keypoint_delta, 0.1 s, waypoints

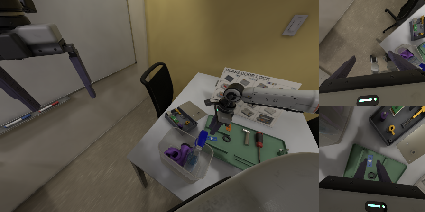R 300 513 354, -1 100 0, 26 0 97, 36. L -266 190 233, 0 100 0, 92 0 39, 128. Base. Head -23 43. Camera 597, 0 68 73, 100 0 0

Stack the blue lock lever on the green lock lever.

R520537488502501498497501499 L500500500500501501500500501 B500500500 E503500
